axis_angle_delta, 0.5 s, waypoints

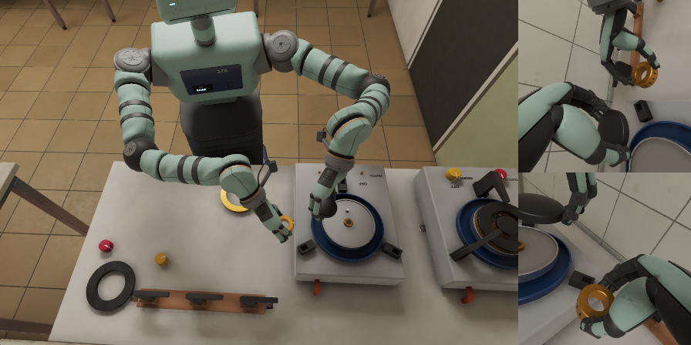R 631 141 941, -8 42 -90, 98 17 0, 40, tips 12 11 104, 18 64 105, 4 64 105. L 628 241 1013, 23 19 -96, -65 76 0, 45, tips 13 -9 105, 18 -66 105, 4 -67 105. Base. Camera 906 63 1673, -52 4 -85, 15 99 -4

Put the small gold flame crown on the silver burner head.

right position: -0.2 0.0 0.2; rotation: -0.78 0.19 -0.59 0.2; gripper: 2.5; thumb: 0.2 1.8 -0.3; index: -0.1 -1.1 -0.2; middle: 0.0 -0.6 -0.1
left position: -0.3 0.1 0.2; rotation: 0.19 -0.97 -0.13 0.2; gripper: 3.0; thumb: 0.1 -1.7 -0.2; index: -0.1 1.2 -0.2; middle: 0.0 0.7 -0.2
base: 4.2 8.1 8.6
